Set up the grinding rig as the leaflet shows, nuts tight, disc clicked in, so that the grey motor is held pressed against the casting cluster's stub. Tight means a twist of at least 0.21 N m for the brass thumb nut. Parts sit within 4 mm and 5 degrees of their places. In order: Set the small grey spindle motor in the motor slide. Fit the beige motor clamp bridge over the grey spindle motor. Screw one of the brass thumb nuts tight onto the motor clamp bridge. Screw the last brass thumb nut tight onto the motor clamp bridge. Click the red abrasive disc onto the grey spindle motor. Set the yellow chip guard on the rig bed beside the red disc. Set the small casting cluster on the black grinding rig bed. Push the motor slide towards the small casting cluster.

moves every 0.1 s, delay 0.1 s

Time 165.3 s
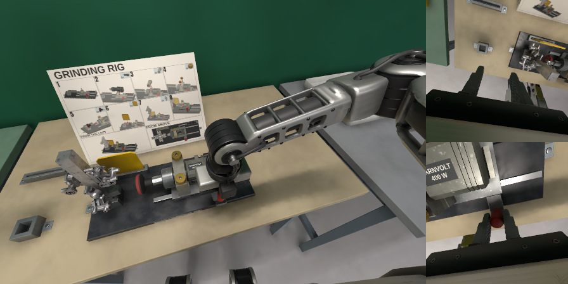C550 R506611295500600500596500527024e575538310 L395557286501600500596499527050e371529223 E495550

hold
R495501499
R491501497
R486501496
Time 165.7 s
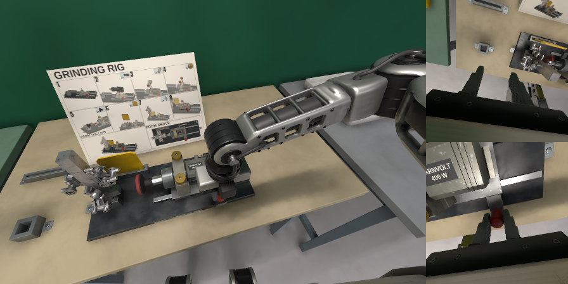C550 R506611295500600500596500527024e574538310 L394557286500600500596500527050e371529223 E495550

R484501495
R483501495
R488501496
R492501498
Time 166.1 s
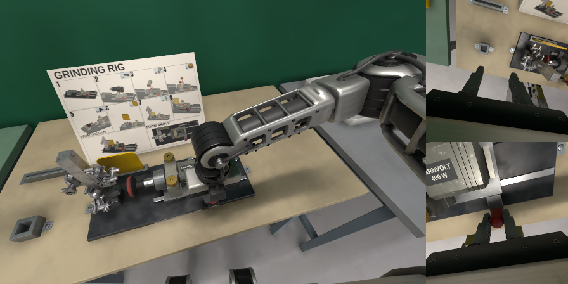C550 R500611293500600500596500527024e568539311 L394557286500600500596500527050e372529224 E495550

R494501498
R496501499
R498501499
R499501500
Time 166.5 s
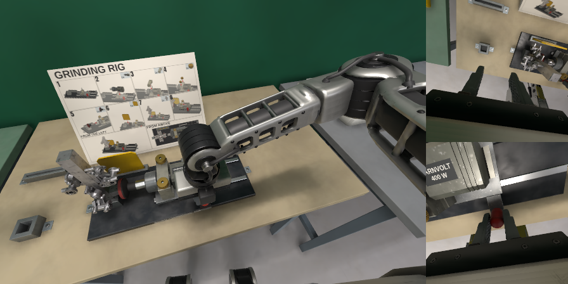C550 R496611292500600500596500527024e563540311 L394557286500600500596500527050e372529223 E495550

R500501500
R499501500
hold
R500501500
hold
R500501500500501500524
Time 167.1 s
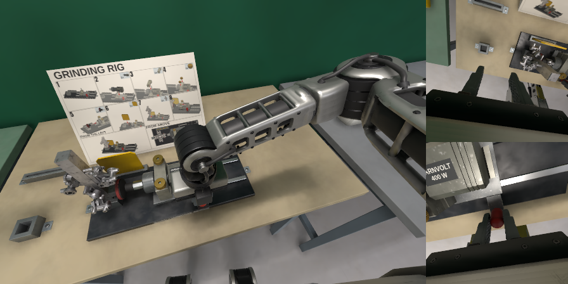C550 R494611292500600500596500527024e562540311 L394557286500600500596500527050e371529223 E495550

hold
hold
R500500500500500500500
R500497500
